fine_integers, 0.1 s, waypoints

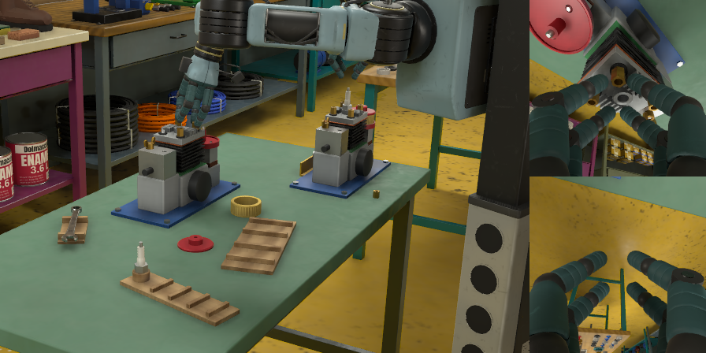R 548 -247 220, 16 -25 -96, 84 54 0, 19, tips 19 -18 131, 19 17 131, -19 17 131, -19 -17 131. L 523 307 186, 14 26 -96, -88 47 0, 17, tips 20 16 130, 19 -17 131, -19 -10 130, -19 10 130. Base. Camera -837 1414 648, 67 -67 -32, -69 -72 3
54769,-24688,21957,13796,25187,-2120,1869,1860,-1778,13098,1857,1711,13096,-1857,1726,13074,-1857,-1692,13126,52325,30711,18615,-14801,24700,2200,1680,1998,1628,12971,1857,-1672,13089,-1857,-972,13031,-1857,1026,12985,0,0,0

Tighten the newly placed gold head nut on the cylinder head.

54737,-24651,21994,13719,25248,-2099,1841,1861,-1784,13095,1857,1658,13100,-1857,1736,13069,-1857,-1617,13077,52241,30714,20343,-14796,24708,2205,1725,1898,1628,13071,1857,-1652,13086,-1857,-1572,13031,-1857,1526,12985,1,12,-3
